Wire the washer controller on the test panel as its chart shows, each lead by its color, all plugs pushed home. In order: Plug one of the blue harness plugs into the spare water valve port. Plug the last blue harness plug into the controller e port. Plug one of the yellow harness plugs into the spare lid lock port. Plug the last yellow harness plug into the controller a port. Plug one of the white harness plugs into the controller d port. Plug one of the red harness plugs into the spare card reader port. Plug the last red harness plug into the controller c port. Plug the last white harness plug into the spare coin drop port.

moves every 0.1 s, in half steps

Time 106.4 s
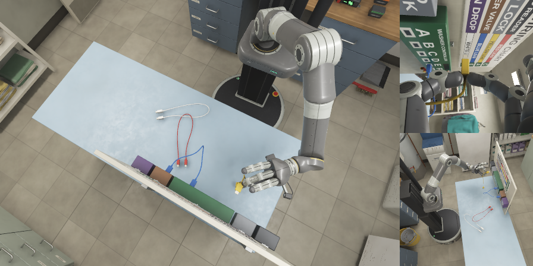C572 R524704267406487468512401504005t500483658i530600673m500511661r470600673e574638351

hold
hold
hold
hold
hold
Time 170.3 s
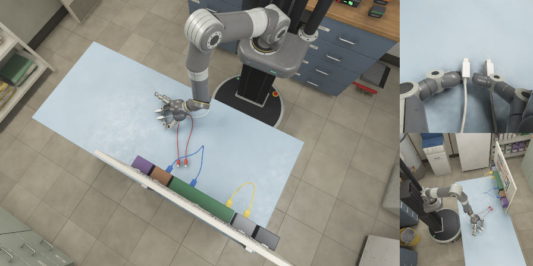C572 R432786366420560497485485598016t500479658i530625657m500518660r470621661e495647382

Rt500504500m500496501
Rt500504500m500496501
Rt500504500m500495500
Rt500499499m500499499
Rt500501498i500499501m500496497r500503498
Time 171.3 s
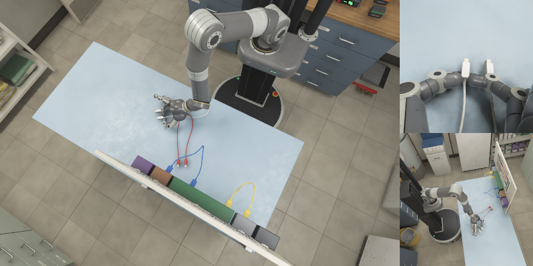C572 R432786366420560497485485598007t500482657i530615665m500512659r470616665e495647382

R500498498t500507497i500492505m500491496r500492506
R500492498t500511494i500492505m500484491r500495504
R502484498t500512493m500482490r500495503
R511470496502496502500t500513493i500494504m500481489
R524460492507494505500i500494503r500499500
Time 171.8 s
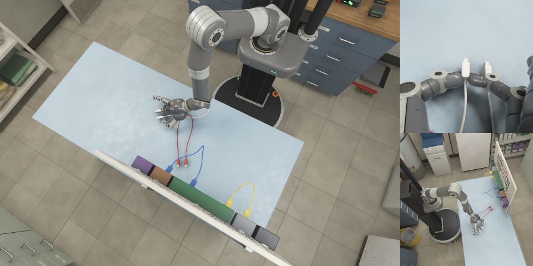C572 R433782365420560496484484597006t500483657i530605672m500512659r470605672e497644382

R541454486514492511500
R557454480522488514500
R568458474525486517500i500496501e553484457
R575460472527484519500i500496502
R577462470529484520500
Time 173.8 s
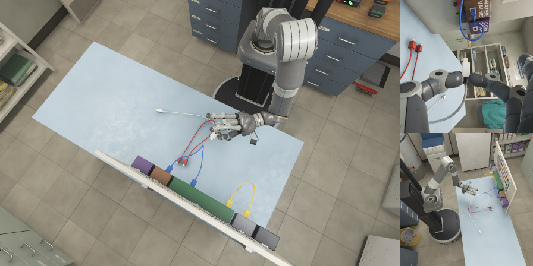C572 R504735322404508473487402517006t500483658i530594676m500513659r470603674e557633356

R528472420525484517500e505504497
R514476417522486514500e493506497
R498484416516488511500e483512493
R485490418509492508500e476516489
R474498422504494503500
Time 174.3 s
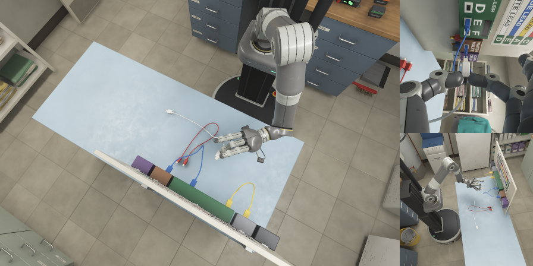C572 R506729299407502464499400497006t500483658i530594676m500513659r470603674e555635354

R465502428
R460504431500498500500
R460506433e466526487
R463506440e465524489
R467504451
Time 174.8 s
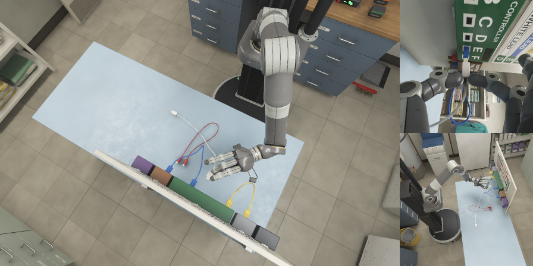C572 R497730280407502464500400496006t500483658i530594676m500513659r470603674e547642350

R476502465
R486502479
R492500490
hold
hold
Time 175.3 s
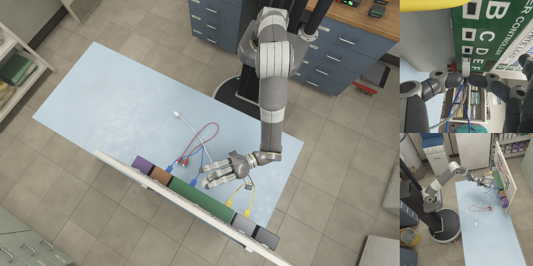C572 R493731274407502463499400496006t500483658i530594676m500513659r470603674e545644349

hold
R495500495496498501500
R490500486493498505500
R487502481493500505500
R486502479495500503500
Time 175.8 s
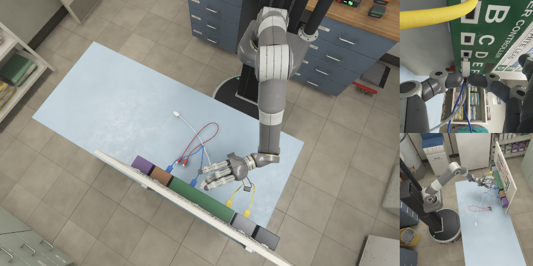C572 R491731272407498462502400500006t500483658i530594676m500513659r470603674e545647347

R488500479
R489500484
R489498486
R485498483
R485498483
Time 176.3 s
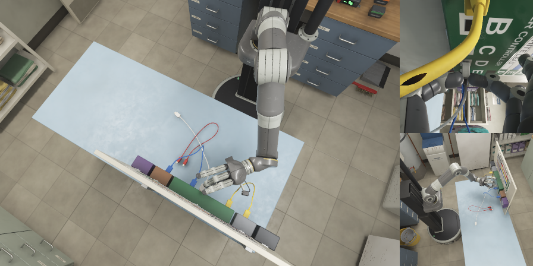C572 R489731268408497462502400501006t500483657i530594676m500513659r470603674e544649346

R485498485
hold
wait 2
Rt500506497m500489495r500503498
Rt500501500m500499500r500501500
Rt500498500m500501500
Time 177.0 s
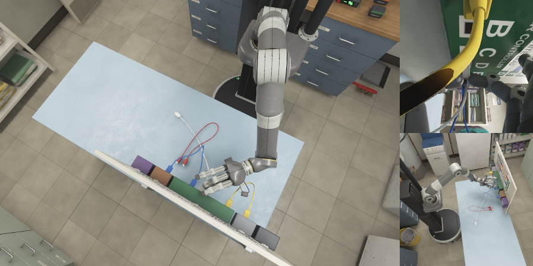C572 R489731267408498462502400501007t500483656i530594676m500513658r470602674e544650346

Rt500497501m500503501e489502502
Rt500496500m500503500
Rt500492501i500509496m500509501r500506496
R502498502t500490501i500516491m500509501r500513491
Rt500493501i500522488
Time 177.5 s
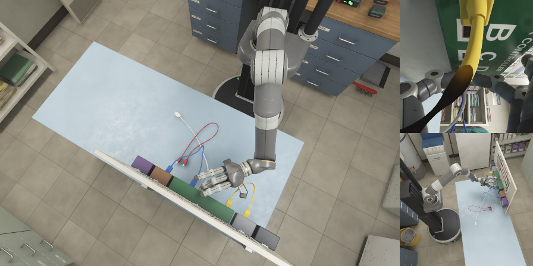C572 R487730266408497462502400501022t500476657i530601673m500521659r470608670e543650346

Rt500497501i500519487r500512491
Ri500514490r500511491
R500500500
Ri500503497r500506495
Ri500505496
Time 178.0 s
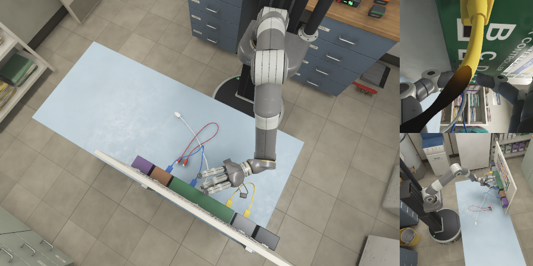C572 R487730266408497462502400501029t500472658i530619662m500525660r470623658e543650346

R504500503
R505500505i500508493
R507500507i500505496
R512500512i500503497
R521500520
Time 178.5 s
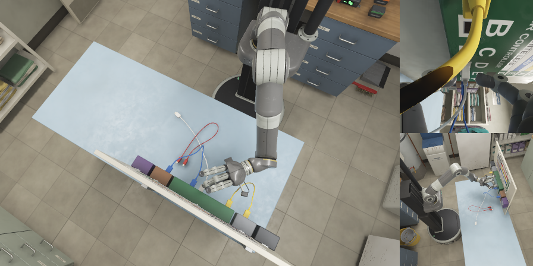C572 R489730268408497462502400501029t500472658i530624658m500525660r470625657e544649347

R533496531
R544494545
R549492554498500500500e524474511
R543494561494500497500
R532502565491498492500
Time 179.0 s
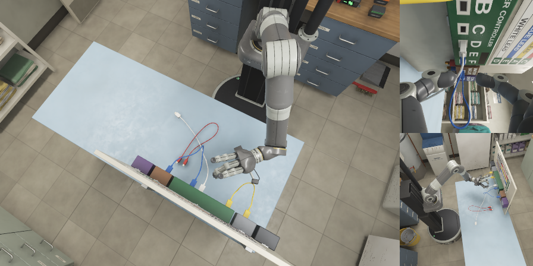C572 R500729280408498461501400503029t500472658i530625657m500525660r470625657e550642350

R518512567486498487500
R502522564479496482500
R490532561476496477500e486488511
R483536558474494475500
R478538553475494473500
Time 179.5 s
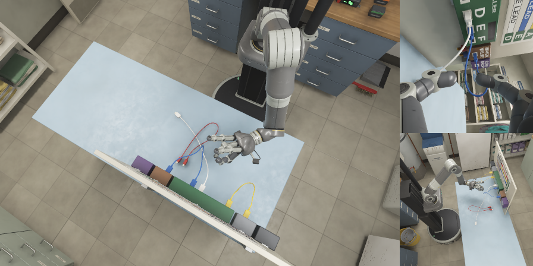C572 R501736297411506455482404522029t500472658i530625657m500525660r470625657e549637354

R476536548477494473500
R473536546479496472500
R472536541479496470500
R469536537479496470500e450498517
R465538534479496470500e443500520
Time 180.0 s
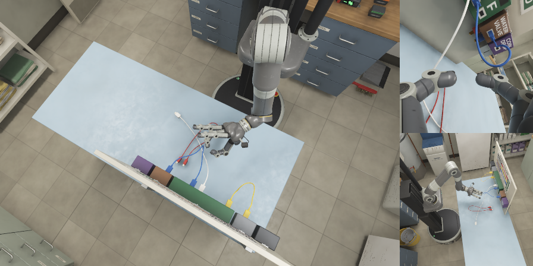C572 R494746309416520449456420541029t500472658i530625657m500525660r470625657e539635357

R464540530482496468500
R461538525484498466500
R459536523484498466500
R456536518486498467500
R453538513486500465500
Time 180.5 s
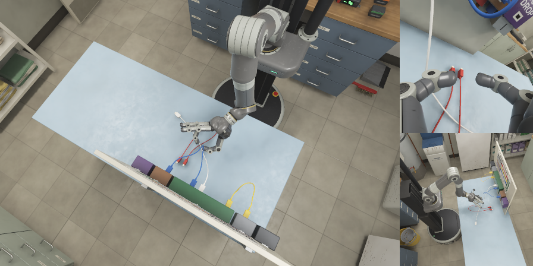C572 R483757316426535443434445552029t500473658i530625657m500525660r470625657e524635365

R450538507489502463500
R446538504491502464500
R443538499493502464500
R442538495493502464500
R447540490494504468500
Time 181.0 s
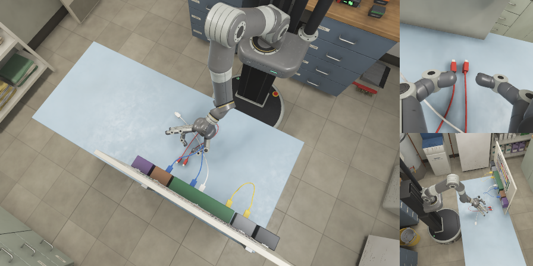C572 R468769316439552440422476558029t500473658i530625657m500525660r470625657e509636376

R454540487497504475500
R466534485499502484500
R480524488500500492500
R489514492
R496506497
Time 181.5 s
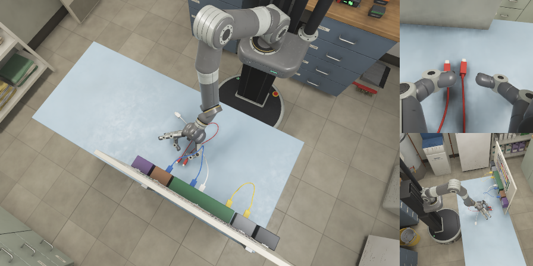C572 R460777313445559440421487560029t500473658i530625657m500525660r470625657e502641378

hold
hold
hold
R498504498500496498500
R494510497500490498500
